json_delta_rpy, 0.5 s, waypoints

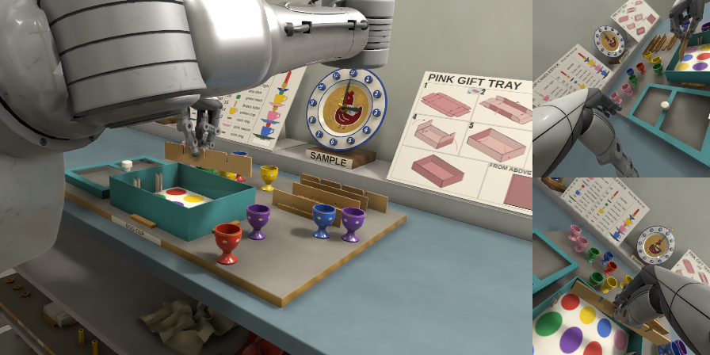R 559 -32 141, 6 -7 -100, 97 -24 8, 0, tips 17 43 134, 26 57 136, 7 58 135, -11 47 60. L 666 332 179, -1 0 -100, -68 73 0, 104, tips 9 10 133, 25 -112 135, 6 -113 135, -11 -113 131. Camera -190 -458 349, 90 33 -29, 36 -93 7

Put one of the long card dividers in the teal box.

{"right": {"position": {"x": -9.9, "y": 19.5, "z": -12.5}, "rotation": {"roll": -0.3, "pitch": -0.1, "yaw": 0.3}, "thumb": {"thumb_x": 1.0, "thumb_y": 15.0, "thumb_z": -6.0}, "index": {"index_x": -2.6, "index_y": -9.8, "index_z": -3.6}, "middle": {"middle_x": -0.6, "middle_y": -5.8, "middle_z": -2.7}, "ring": {"ring_x": 0.0, "ring_y": -0.7, "ring_z": 0.3}}, "left": {"position": {"x": 0.3, "y": -0.9, "z": 0.5}}}
